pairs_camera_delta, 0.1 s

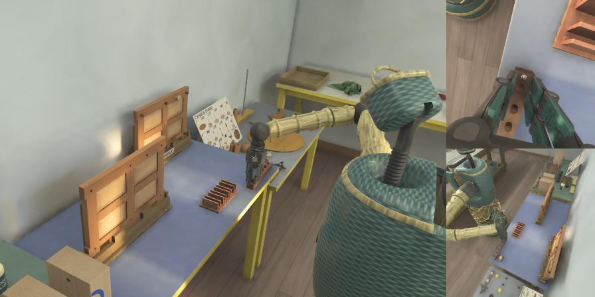R 137 133 1820, -9 89 46, -88 -28 37, 24. Base. Camera 995, 8 -88 -46

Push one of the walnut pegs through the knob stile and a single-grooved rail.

position x=+0 y=-1 z=+0 rotation rx=+0.5 ry=+0.0 rz=+0.0 grip=-24 | base forward=+0 left=+0 turn_left=+0.0
